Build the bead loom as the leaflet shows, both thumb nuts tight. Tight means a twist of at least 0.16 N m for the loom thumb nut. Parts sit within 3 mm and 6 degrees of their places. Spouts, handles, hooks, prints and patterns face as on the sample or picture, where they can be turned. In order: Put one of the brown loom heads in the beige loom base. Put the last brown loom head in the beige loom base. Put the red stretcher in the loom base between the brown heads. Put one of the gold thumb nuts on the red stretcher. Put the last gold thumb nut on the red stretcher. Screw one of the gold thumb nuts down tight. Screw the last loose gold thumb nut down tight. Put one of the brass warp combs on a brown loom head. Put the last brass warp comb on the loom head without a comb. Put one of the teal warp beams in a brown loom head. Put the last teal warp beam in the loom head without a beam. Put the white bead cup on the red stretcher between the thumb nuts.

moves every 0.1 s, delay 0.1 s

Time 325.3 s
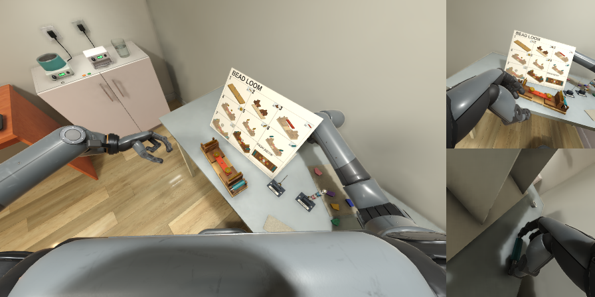C557 R585651375517595524427496568045t515505624i527589625m506544572r487540563e600606260 L446614320570566471460502408034t517479623i526428624m506428624r487459567e373570228

Rt504521499i499479499m500500497r500500497
Rm500500497r500500497
R500497500
R500493500m500500497r500501498
R503489497502499501500
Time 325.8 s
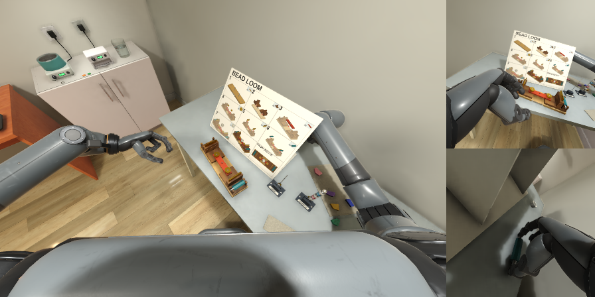C557 R585650374517596524427496568045t516505624i527589625m506544567r487540559e600606260 L446614320570566471460502408034t517479623i526428624m506428624r487459567e373570228

R508488490505496503500
R515485478508492505500m500501498r500501499e512499472
R522481465509489506500e515496461
R523476457507488506500
R520469453503489505500
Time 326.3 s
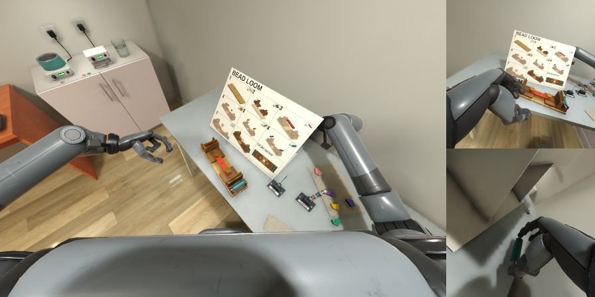C557 R591643366508593535421485559045t516505624i527589625m506545564r487542557e605605248 L446614320570565471460502408034t517479623i526428624m506428624r487459567e373570228

R516465453500491504500
R514464454497493503500
R514463454496493502500
R513462453495493502500
R510461454495493502500
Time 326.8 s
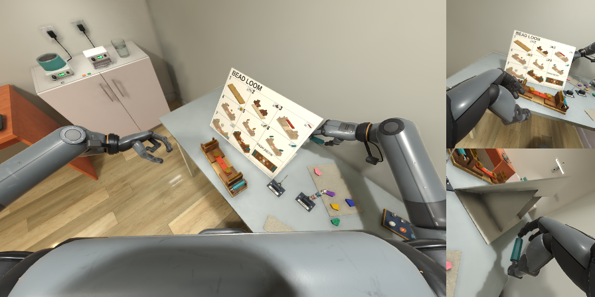C557 R599625341497593536413479546045t516505624i527589625m506545563r487542557e612597229 L446614320570565471460502408034t517479623i526428624m506428624r487459567e373570228

R505460455494493501500
R497459458493491501500
R485458462492489501500
R471460472492487500500t504521499r500501500
R459466484492486499500
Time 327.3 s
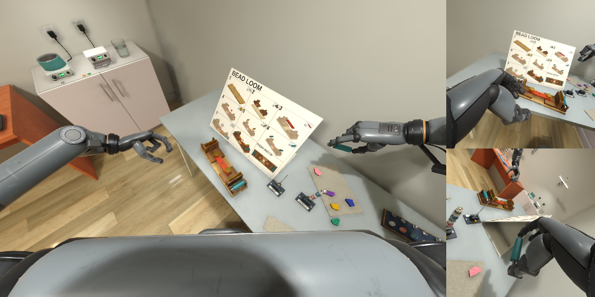C557 R599603317491596526408482534045t516505624i527589625m506545563r487542557e615590218 L446614320570565471460502408034t517479623i526428624m506428624r487459567e373570228

R449472495493487499500
R444479505493488499500
R443485512494488498500e516476541
R442489516495489498500e515470545
R442492518496490499500
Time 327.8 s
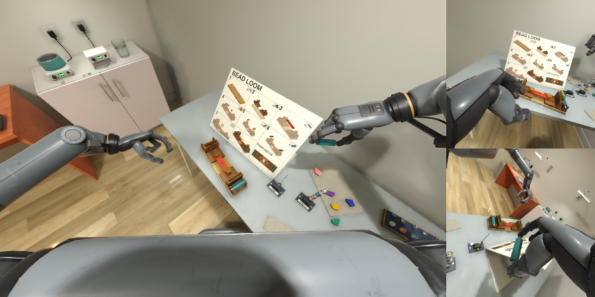C557 R569589316490599510401489511045t517505624i527589625m506545563r486543557e624576237 L446614320570566471460502408034t517479623i526428624m506428624r487459567e373570228

R443495519497490499500
R445497520497490498500
R446499521497491498500e486495562
R445502522498491499500
R443506523498491499500
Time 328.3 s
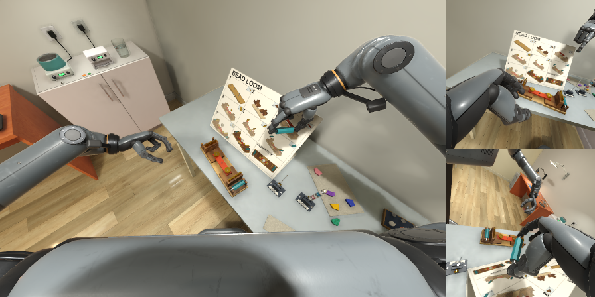C557 R542588324494600501400494495045t517505624i527589625m506545563r486543557e622567263 L446614320570566471460502408034t517479623i526428624m506428624r487459567e373569228

R443509523498491498500
R443513523498491498500
R444517524499491498500
R447522525499491498500
R449527524499491498500
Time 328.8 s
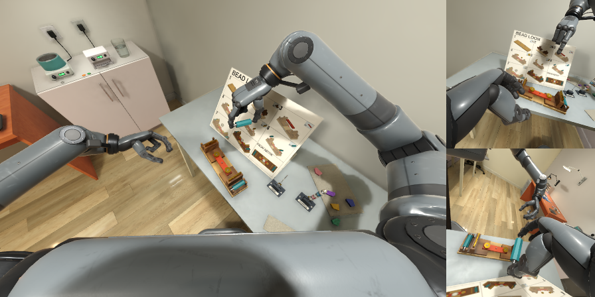C557 R510595338498600495403497476045t517505624i527589625m506545563r486543557e596575297 L446614320570566471460502408034t517479623i526428624m506428624r487459567e373569228

R452532523499492498500
R456538521500493498500
R462544518500495498500
R470549514500496498500
R479549510501497499500
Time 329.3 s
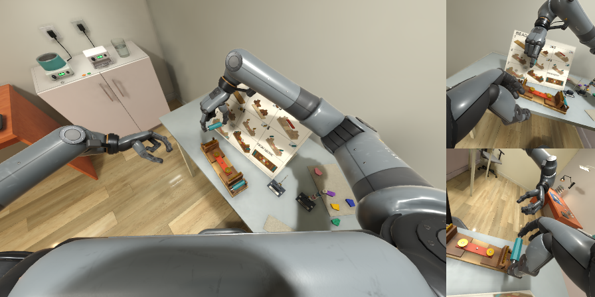C557 R488615349503600492407500464045t517505624i527589625m506545563r486543557e571579307 L446614320570566471460502408034t517479623i526428624m506428624r487459567e373569228

R487546507501498500500
R493538503501499500500
R496527501
R498516500
R500508500
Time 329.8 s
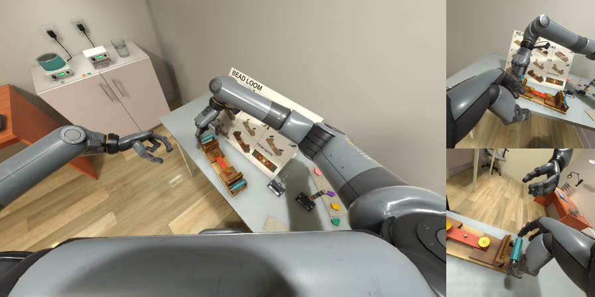C557 R483634352504600493408501461045t517505624i527589625m506545563r486543557e564584306 L446614320570566471460502408034t517479623i526428624m506428624r487459567e373569228

R500503500
hold
R500500500
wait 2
R500500500500499500500
R499502500
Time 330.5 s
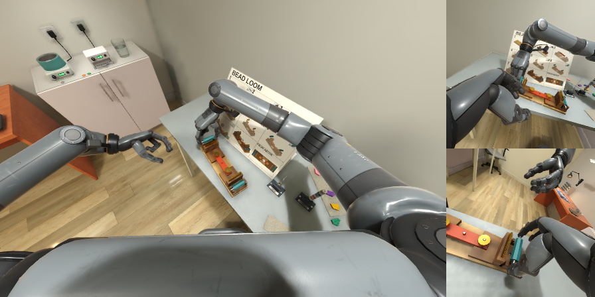C557 R482636352504600493408501462045t517505624i527589625m506545563r486543557e564585306 L446614320570565471460502408034t517479623i526428624m506428624r487459567e373569228

R498504500500499500500
R498505500
R499505500500499500500
R500504499
R500503499
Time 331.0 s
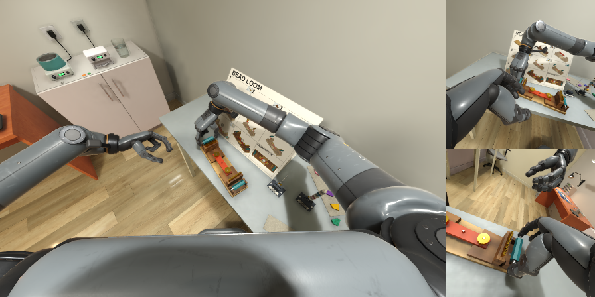C557 R482638352504600493408501460045t517505624i527589625m506545563r486543557e562585306 L446614320570565471460502408034t517479623i526428624m506428624r487459567e373569228

R500502500
R501502500
hold
R500501500
R500501500
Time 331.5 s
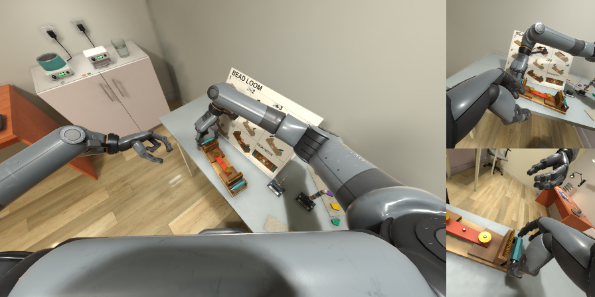C557 R482639352504600493408501460045t517505624i527589625m506545563r486543557e562585306 L446614320570566471460502408034t517479623i526428624m506428624r487459567e373569228

R500502500
R500502500
R500502500
hold
R500501500
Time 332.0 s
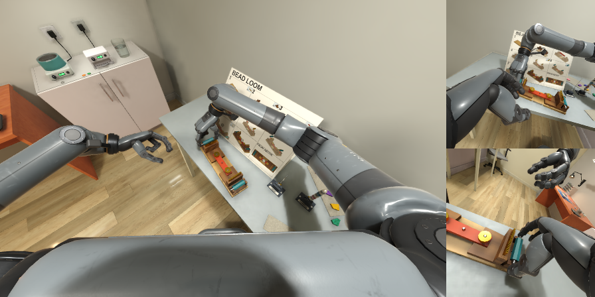C557 R482641352504600493408501460045t517505624i527589625m506545563r486543557e562586305 L446614320570566471460502408034t517479623i526428624m506428624r487459567e373569228

R500503500
R500505500e499497502
R500505500e499498501
R500505500
R500504500
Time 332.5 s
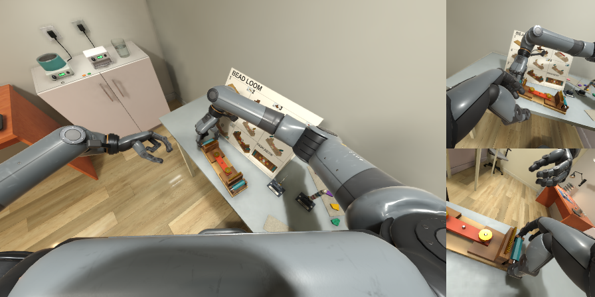C557 R482643352505600493409501460045t517505624i527589625m506545563r486543557e561585306 L446614320570565471460502408034t517479623i526428624m506428624r487459567e373570228

R500499500
hold
hold
hold
hold
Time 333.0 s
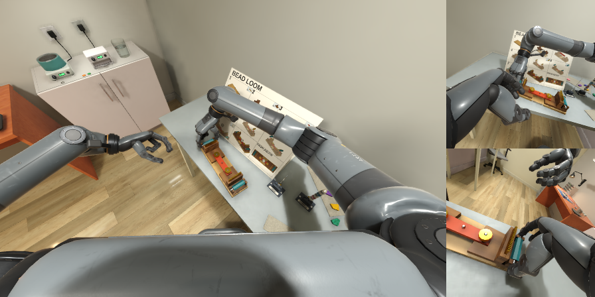C557 R482643352504600493409501460045t517505624i527589625m506545563r486543557e561586305 L446614320570565471460502408034t517479623i526428624m506428624r487459567e373570228

hold
Rt502516500i498484500
Rt501505500i500495500
Rt500499500i500501500
Rt500499500i500501500
Rt500498500i500501500
Rt500498500i500502500
Rt500494500i500506500m500500502r500499501
Rt500494500m500499505r500499505
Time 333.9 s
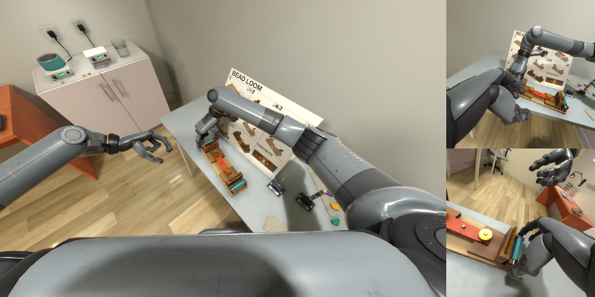C557 R482643352504600493408501460051t517502624i528592625m506545564r486543557e561586305 L446614320570566471460502408034t517479623i526428624m506428624r487459567e373570228

Rm500498507r500497507
Rt500498500m500499507r500498507
Rm500500506r500499505
hold
hold
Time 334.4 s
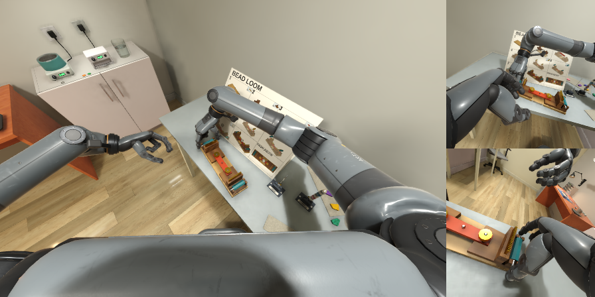C557 R482643352504600493408501460058t516496624i528597625m506544573r487540566e561586305 L446614320570566471460502408034t517479623i526428624m506428624r487459567e373570228

R501495500m500500501
R501489499
R502477499499503500500
R505466499498506499500
R515456497496511499500
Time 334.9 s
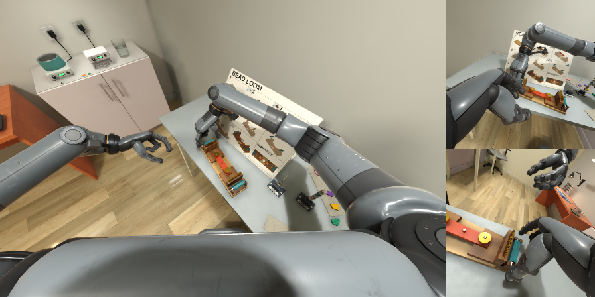C557 R482638352504600492408501461058t516496624i528597625m506544575r487540566e563585306 L446614320570565471460502408034t517479623i526428624m506428624r487459567e373570228

R527451494493517498500
R538453491491522498500
R545458490491524499500e551490484
R549465489490526500500
R551469488489527501500
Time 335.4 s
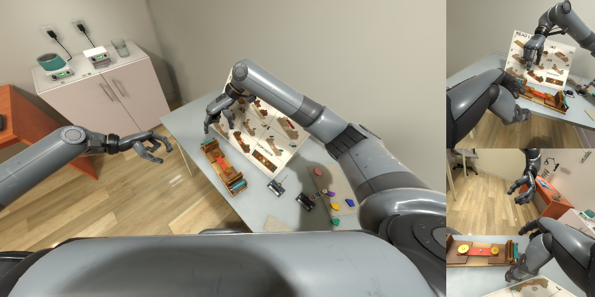C557 R498614348502598480400501493058t516496624i528597625m506544575r487540566e584580302 L446614320570565471460502408034t517479623i526428624m506428624r487459567e373570228

R550473488489527502500
R550475488489527503500
R549477488489527504500
R548477488490527504500
R548477488491527505500
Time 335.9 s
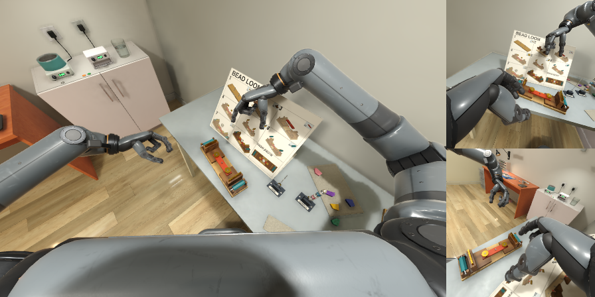C557 R526597340481591464412500548058t516496624i528597625m506544575r487540566e614573277 L446614320570565471460502408034t517479623i526428624m506428624r487459567e373570228

R548478488492527506500e533472445
R544480488493525507500e526468446
R540481489494522507500e519462449
R536482490495520506500e511473454
R534483490495520506500e505503457
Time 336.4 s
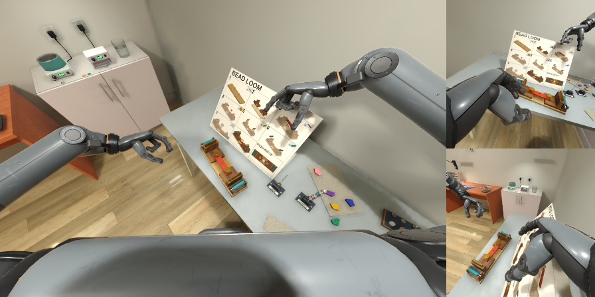C557 R547586334456584467440500580058t516496624i528597625m506544575r487540566e626559253 L446614320570565471460502408034t517479623i526428624m506428624r487459567e373569228

R537483489496520507500e500526459
R545481487496522508500e496533456
R553477485497525509500e492531452
R557475483498525509500
R558475483498524508500
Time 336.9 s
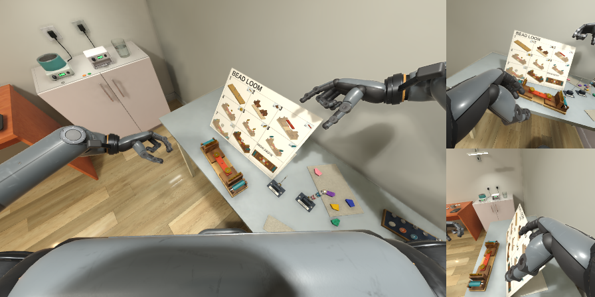C557 R571574328432573488482500598058t516496624i528597625m506544575r487540566e624571224 L446614320570565471460502408034t517479623i526428624m506428624r487459567e373570228

R553479485499520507500
R547485487500516506500
R537493490500511504500e492509484
R526501493500507503500
R514503496
